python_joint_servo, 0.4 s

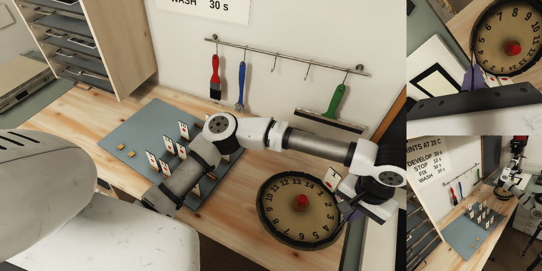R joints 19 108 83 82 73 99 106, 499 -497 202, 0 0 -100, 49 87 0, 2. Torso joints 646. Base. Camera 119 -261 844, 63 25 -74, 31 -95 -5
arm.servo_j([0.335, 1.877, 1.449, 1.435, 1.280, 1.727, 1.847])
arm.gripper.move(0.002)
torso.move(0.646)
base.move(0.000, 0.000, 0.000)

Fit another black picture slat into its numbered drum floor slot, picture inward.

arm.servo_j([0.333, 1.863, 1.460, 1.445, 1.291, 1.712, 1.845])
arm.gripper.move(0.000)
